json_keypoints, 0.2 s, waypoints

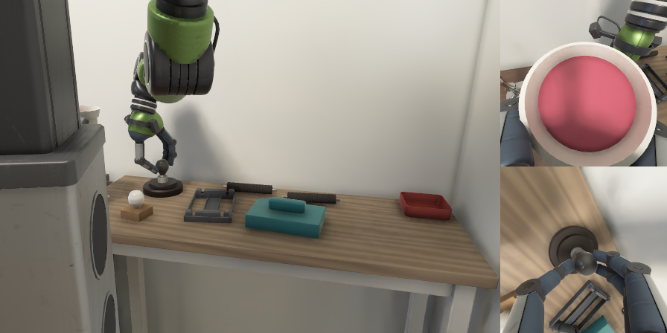R 590 -146 75, 23 -27 -94, 60 -72 35, 25, tips 0 -21 145, 12 21 146, -12 22 147. L 526 28 173, 55 -48 -69, -65 -76 1, 81, tips 0 50 145, 12 -46 147, -12 -50 146. Base. Camera -416 -183 369, 94 -19 -29, -19 -98 2
{"right": {"points": [562.7, -114.3, 187.0, 576.1, -130.1, 66.7, 603.3, -162.7, 82.5], "thumb": [0.0, -20.7, 144.9], "index": [11.5, 21.4, 146.4], "middle": [-11.5, 22.1, 146.7]}, "left": {"points": [460.7, 85.3, 255.9, 493.3, -10.2, 173.6, 559.3, 66.4, 173.0], "thumb": [0.0, 50.2, 145.3], "index": [11.5, -46.3, 146.8], "middle": [-11.5, -49.7, 146.5]}, "base": [0.0, 0.0, 0.000]}

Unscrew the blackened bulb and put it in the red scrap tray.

{"right": {"points": [547.5, -138.5, 185.7, 573.0, -145.7, 67.6, 600.9, -153.2, 78.1], "thumb": [0.0, -9.3, 141.0], "index": [11.5, 11.3, 143.5], "middle": [-11.5, 9.9, 142.9]}, "left": {"points": [460.5, 85.2, 257.2, 497.8, -4.7, 174.7, 554.3, 60.8, 174.3], "thumb": [0.0, 26.0, 143.4], "index": [11.5, -29.3, 145.0], "middle": [-11.5, -28.9, 145.5]}, "base": [-0.1, 0.0, 0.000]}
